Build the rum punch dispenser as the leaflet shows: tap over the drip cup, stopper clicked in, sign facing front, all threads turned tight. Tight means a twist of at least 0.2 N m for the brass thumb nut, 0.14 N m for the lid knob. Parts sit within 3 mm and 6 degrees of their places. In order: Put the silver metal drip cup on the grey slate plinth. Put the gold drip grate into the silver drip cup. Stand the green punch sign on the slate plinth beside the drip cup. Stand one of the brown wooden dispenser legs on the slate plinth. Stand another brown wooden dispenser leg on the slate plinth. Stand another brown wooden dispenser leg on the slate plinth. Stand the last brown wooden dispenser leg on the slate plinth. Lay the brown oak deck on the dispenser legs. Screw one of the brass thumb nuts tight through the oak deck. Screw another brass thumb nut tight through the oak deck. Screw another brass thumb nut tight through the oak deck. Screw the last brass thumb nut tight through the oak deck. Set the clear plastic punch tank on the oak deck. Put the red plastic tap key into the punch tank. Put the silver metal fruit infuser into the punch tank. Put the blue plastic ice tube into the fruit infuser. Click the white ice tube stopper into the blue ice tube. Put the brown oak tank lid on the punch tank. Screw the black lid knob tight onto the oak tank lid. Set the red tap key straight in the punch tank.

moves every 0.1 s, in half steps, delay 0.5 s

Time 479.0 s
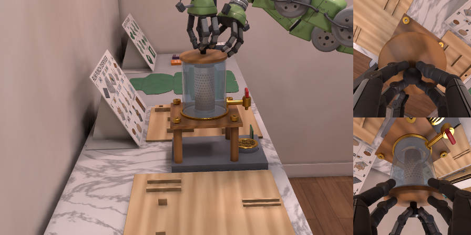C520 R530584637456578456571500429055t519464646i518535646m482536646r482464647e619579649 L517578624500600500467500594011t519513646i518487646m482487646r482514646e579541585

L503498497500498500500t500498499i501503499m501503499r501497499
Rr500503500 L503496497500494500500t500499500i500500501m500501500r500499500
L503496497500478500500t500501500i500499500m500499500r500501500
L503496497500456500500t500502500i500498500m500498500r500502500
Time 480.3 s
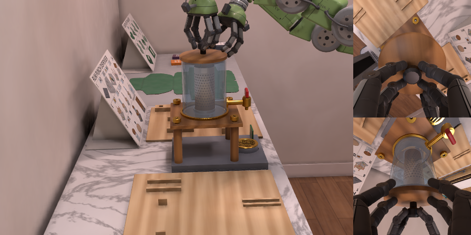C520 R530584637456578456571501429055t519464646i518535646m482535647r482465647e619579649 L517577624500600500411500546022t519519646i518481647m482481647r482520647e580536584

Rr500501500 L503500497500382500500e496502500
Rm500501500 L503500497502382499500e496500500
Rr500500499 L503500497502382499500e497498499
L503500497499382498500e496500501
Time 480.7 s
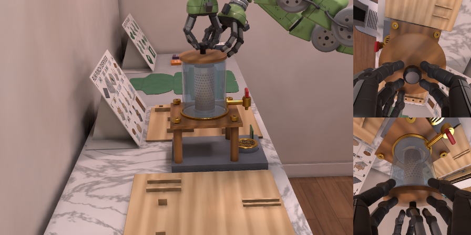C520 R530584637456578456571500429055t519464646i518535646m482535647r482466647e619579649 L517577624500600500412500452026t519521646i518478647m482478647r482522647e580536584

Rr500499500 L503498497500382500500e496500501
L503500497500382500500e498500501
L505500496502386499500e497502499
Rr500499501 L504498499502404499500e497500499
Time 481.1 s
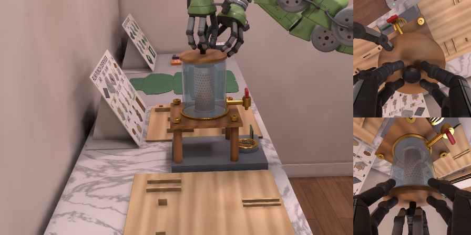C520 R530584638456578456571500429055t519464646i518535646m482535647r482466646e619579649 L517577624500600500481500402027t519521646i518478647m482478647r482522647e580537584

Rm500501501 L503500497500428500500
Rr500498501 L503498497500460500500e498500501
Rm500502501 L503500497500486500500
hold
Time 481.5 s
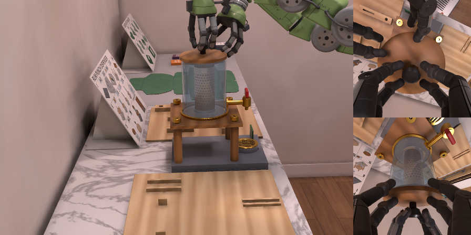C520 R530584637456578456571500429055t519464646i518535646m482535646r482466646e619579649 L517577624500600500554500416027t519521646i518478647m482478647r482522647e580536584

hold
hold
Rm500503500
Rr500497500 Lt500496501i500506500m500506500r500495500
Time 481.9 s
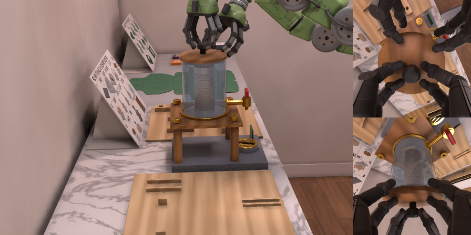C520 R530584637456578456571500429055t519464646i518535646m482534646r482465647e619579649 L517577624500600500585500447027t519521646i518478647m482478647r482522647e580536584

L504498499
Rm500503501 L502498499500502500500t500495500m500506500r500495500
Rm500504501 Lt499494500i500506500m500506500r500495500
L503500497500502500500t499494500i500506500m500506500r500495500
L505500496501502502500t500497500i500506500m500503500r500495500
Rr500497501 L505500496500506500500t500497499i500503499m500504499r500498500
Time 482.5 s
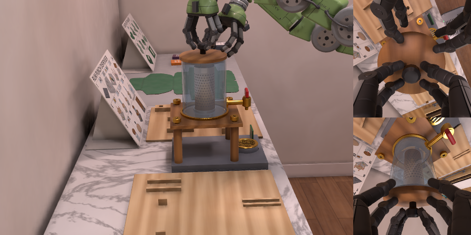C520 R530584637456578456571501429055t519464646i518535646m482535646r482466646e619579649 L517577624500600500585500447022t519519647i518480647m482481647r482520647e580536584

Rm500504501 L503500497500510500500t500494497i500508496m500509496r500494497
L503500497500522500500i500509496m500510496r500493497
L503500497500540500500t500496498i500507497m500507497r500495498
L503500497500562500500
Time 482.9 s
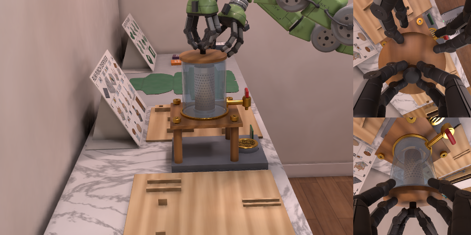C520 R530584638456578456571500429055t519464646i518535646m482535646r482465646e619579649 L517577625500600500584500446013t518514648i518485648m482486648r482515647e580536584

L505500496500584500500
L505500496500596500500e496510501
Rm500505501 L503500497500600500500
L503500497500600500500t499496499i500508498m500507498r500494498e498500501
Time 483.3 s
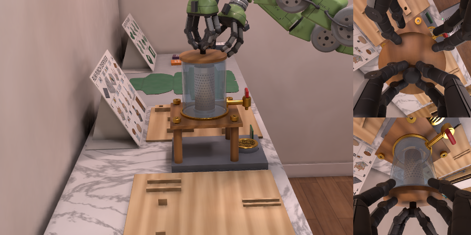C520 R530584638456578456571501429055t519464646i518535646m482535646r482465647e619579649 L517577625500600500574500432011t519513647i518486647m482487647r482514647e580537584

L505500496500600500500t499495498i500508497m500507497r500493497
L505500496500600500500e500500500
L503500497500600500500
L503500497500592500500e500498500
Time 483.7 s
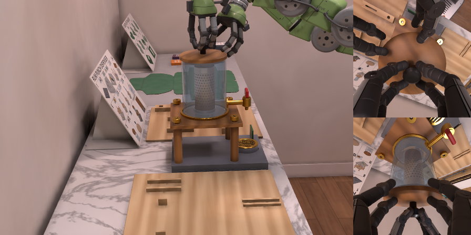C520 R530584638456578456571501429055t519464646i518535646m482535646r482464647e619579649 L517577625500600500515500401011t519513647i518486647m482487647r482514647e579540585

L503500497501580502500
L503500497501556502500
L503500497500526500500t500496499i500506498m500505498r500495498
Lt500497499m500505499
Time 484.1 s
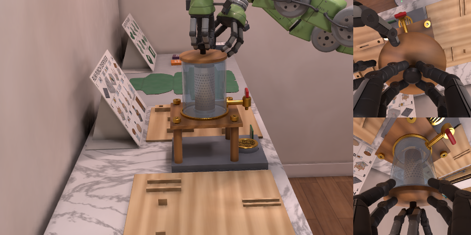C520 R530584638456578456571501429055t519464646i518535646m482536647r482464647e619579649 L517577625500600500453500412010t519513646i518487647m482488646r482514646e579540585

hold
Rr500498500 Lt499496499
Lt499493497i500512495m500510496r500489496
L502506495t499488495i500518492m500516493r500483493e501498497
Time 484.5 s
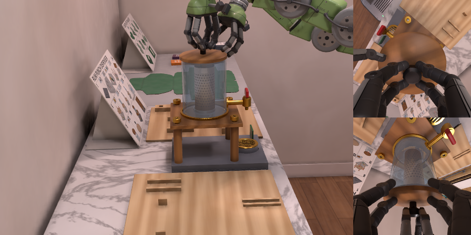C520 R530584638456578456571501429055t519464646i518535646m482536647r482464647e619579649 L517577625500600500416500446010t519513646i518487647m482488646r482514646e579540585

L503506497500508500500t499487494i500519491m500517492r500482492e501498497
L503506497500520500500t499488495e499502498
L503506497500530500500
L502504495500532500500
Rr500499500 L502504495500526500500
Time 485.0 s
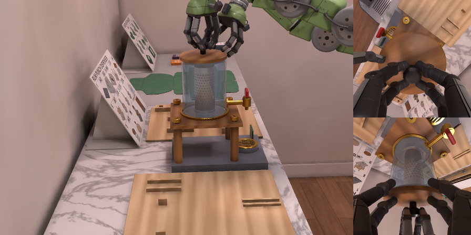C520 R530584638456578456571500429055t519464646i518535646m482536647r482464647e619579649 L517578625500600500416500446009t519512646i518487646m482488647r482513646e579540585

hold
hold
L503504497500516500500
Re497504499 L503504497500528500500e498500501
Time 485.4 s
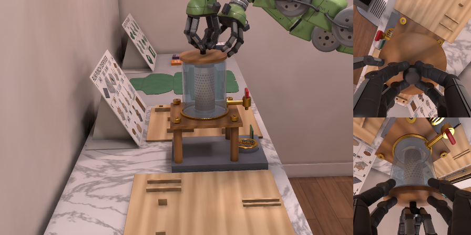C520 R530584638456578456571500429055t519464646i518535646m482536647r482464647e619579649 L517578625500600500407500463007t519511646i518488646m482489646r482512645e579540585

L502504495500534500500
Rm500504501 L502504495500532500500
L502504495500520500500
hold
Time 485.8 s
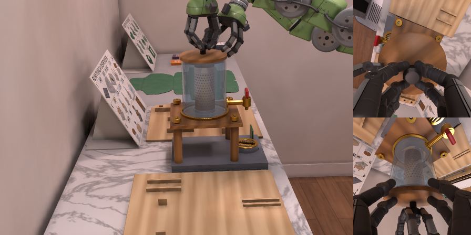C520 R530584638456578456571500429055t519464646i518535646m482536647r482464646e619579649 L517578625499600500404499471007t520511646i518488646m482490646r482512645e579540585

hold
L502504495500510500500
Rr500500501e497504499 L502504495500518500500e499496498
L502504495500520500500
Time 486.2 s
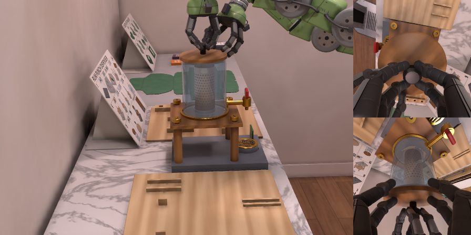C520 R530584638456578456571500429055t519464646i518535646m482536647r482464646e619579649 L517578625499600500400499491006t520510646i518488646m482491645r482512645e579541585

L502504495500520500500
hold
Rr500499500
Rm500503500
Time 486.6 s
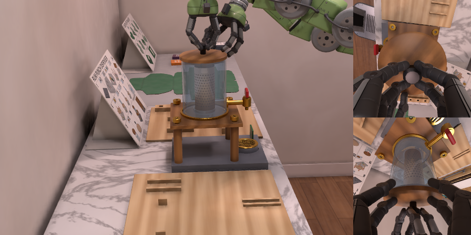C520 R530584638456578456571500429055t519464646i518535646m482536647r482464646e619579650 L517578625499600500400499495006t520510646i518488646m482491645r482512645e579540585

hold
Re501488497
R501498497 L502502495
R501488497m500502501 L503500497
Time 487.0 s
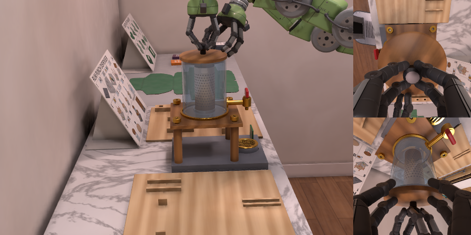C520 R530584638456578456571500429055t519464646i518535646m482536647r482464647e619579649 L517578625499600500400499505006t520510645i518488646m482491645r482512645e579540585

R500474496
R502466495m500498500r500501500 L505500496
R503472497m500497499
R504482499
R504490499
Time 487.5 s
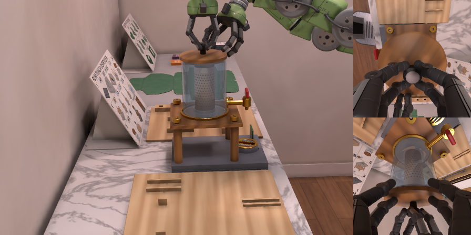C520 R530583638456579456571500429055t519464646i518535646m482539647r482464647e619578649 L517578625499600500400499505006t520510646i518488646m482491645r482512645e579540585

hold
hold
hold
hold
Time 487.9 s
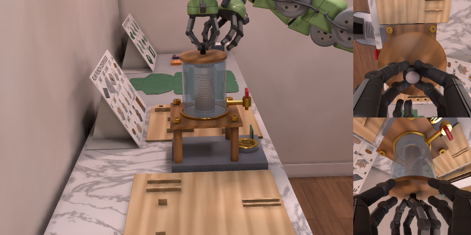C520 R530578637456579457571500429055t519464646i518535646m482536647r482464647e618574650 L517578625499600500400499505006t520510646i518488646m482491645r482512645e580540585

R502498495
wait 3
R506504504t500494500i500506500m500506500r500494499 Lt499494497i500513494m500511495r500488495
R513510510500498500500t500489500i500512500m500511500r500488499 L505502496t499509500i500496499m500493500r500505500
R521518522500496500500t500488500i500512500m500512500r500488500 Lt499527502i500476502m500473502r500524502
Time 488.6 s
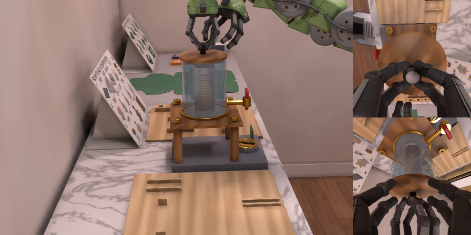C520 R530578637456579457571500429055t519464646i518535646m482536646r482465647e618573649 L517578625499600500400499505006t520510646i518488646m482491645r482512645e580540585

R529526531502494499500 L503500497t499529501i500469501m500466501r500531501
R541540544502492499500i500504500 Lt498526500i500471500m500468500r500528500
R551550553500492500500 L505498496t499512499i500485499m500484499r500515499
R557562557501490497500 Li500495500m500495500r500505500
R561566558501488497500 L505496496
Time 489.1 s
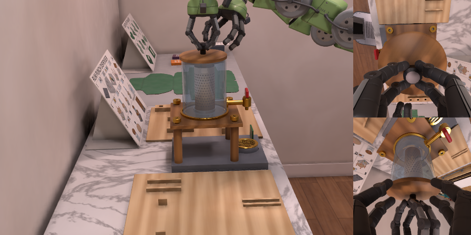C520 R532580640457579456572500430074t519455646i518544646m482544647r482455646e620575651 L517578625499600500400499505020t520519646i518483646m482485646r482518646e580540585

R562570555501488497500 L503488497
R562574549503490497500 L503480497
R560574539503490497500 L505472496
R557572531504490499500 L503464492502500499500t500499500
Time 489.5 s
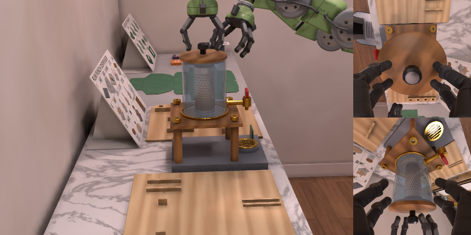C520 R542591651460579454576501435080t519452646i518548646m482548646r482452647e628581654 L517578625500600500400500505072t518544646i518456646m482456646r482544646e580540585

R552562523504490499500 L499470486509500501500
R545554517503490497500 L492478473517498504500
R535542512501490497500 L485490446526494505500
R527532509501490497500 L481502419531492503500
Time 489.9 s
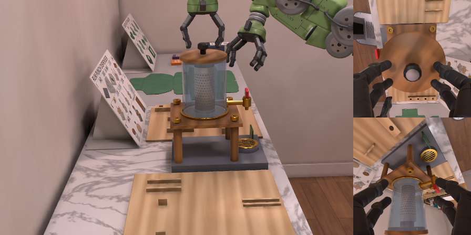C520 R555606662465580452581500441081t519452646i518548646m482548646r482452647e637588655 L517574625499600500400499506072t519544646i518456647m482456647r482544647e580537585

R519520505 L490522403533490502500
R513512501502496499500 L506542399532490500500
R508504499 L526560406527490498500
L541570418523490498500
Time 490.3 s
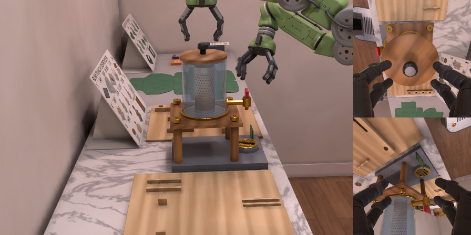C520 R564619667469581451585500447081t519452646i518548646m482548646r482452647e643593654 L515570620497599511400497503071t519543646i518456647m482456647r482544647e579538578

L550578429521490498500
L553584438519492499500e571576446
L556586446516492498500
L557588448514492497500
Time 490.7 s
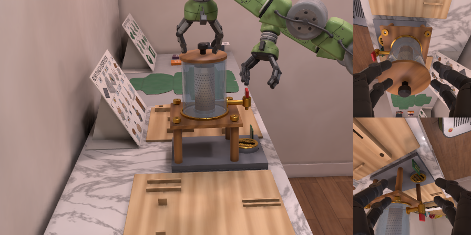C520 R567622668472582450587500451081t519452646i518548646m482548646r482452647e644594654 L515578600494594533400496495071t519543646i518456647m482457647r482544647e584555560

L555588453512492497500
L552584458510494498500
L549574466510494498500
L543564473508494499500
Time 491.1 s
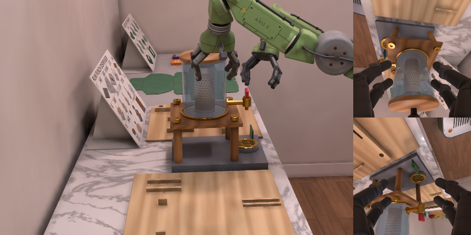C520 R567622668472582450587500451081t519452646i518548646m482548646r482452647e644593654 L526595587491588546401497487071t519543646i518456647m482457647r482544647e600573548

L535552480506496500500
L526540484504498499500
L519526488502498499500
L512514493
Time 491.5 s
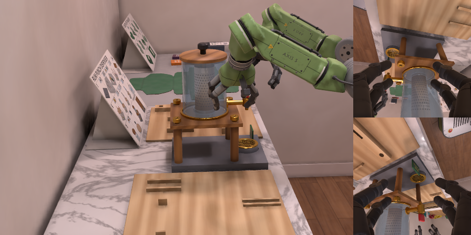C520 R567622668472582450587500450081t519452646i518548646m482548646r482452647e643593654 L536612578489584553402499481071t519543646i518456647m482457647r482544647e615588542

L507506497
hold
L502500499
hold
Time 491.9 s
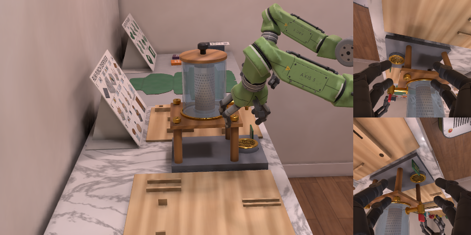C520 R567622668472582450587500450081t519452646i518548646m482548646r482452647e643593654 L542621575487582556402499479071t519543646i518456647m482457647r482544647e623594541

hold
L502498499
L500496500
hold
L501498502
hold
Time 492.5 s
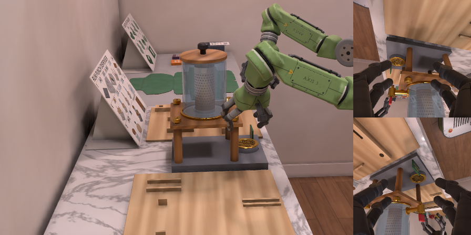C520 R567622668472582450587500450081t519452646i518548646m482548646r482452647e643593654 L543622574488582556402500479071t519543646i518456647m482457647r482544647e624594541

hold
hold
R499498492500498500500t500507500i500494500m500494500r500505500 Lt500495500i500505500m500505500r500495500
R493496483500496500500t500513500i500488500m500488500r500511500 L504500499
R487494473500492500500t500513500i500488500m500488500r500512500 Lt500495501m500505500r500495500
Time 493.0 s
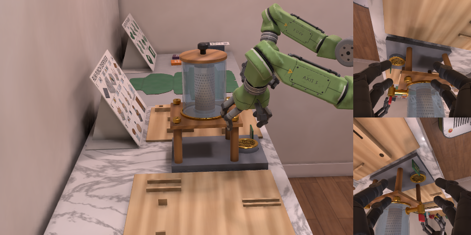C520 R567622668472582450587500450081t519452646i518548646m482548646r482452647e643593654 L542622575488582556402500479071t519543646i518456647m482457647r482544647e624594541

R484492463501490502500t500512500i500488500m500488500r500512500 L501500497t500496500i500505500m500505500r500495500
R484490459501490502500t500511500i500488500m500488500r500512500 Li500505499m500505499r500495499
R484488459500490500500t500510500i500489500m500488500r500512500 Lt500493498i500511498m500511498r500489498
R484486459500488500500t500504499i500493499m500493499r500507498 Lt500498500i500502500m500502500r500498500
R486486458501488502500t500501500i500499500m500499500r500502500 Lt500501501i500499501m500498501r500502501
